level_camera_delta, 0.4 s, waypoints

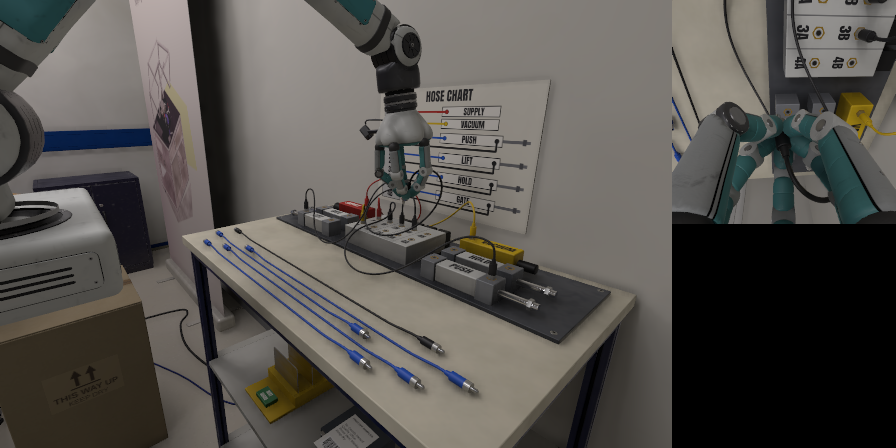R 139 148 680, 13 99 -3, 96 -14 -25, 7, tips 0 -15 143, 11 -4 146, 6 7 144, -7 8 144, -11 -4 147. Base. Camera 324, 0 30 95, 100 1 0

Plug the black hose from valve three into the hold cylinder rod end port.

R596486451498479489503t500517489i469510474m483476476r517478479l534511472 B500500500
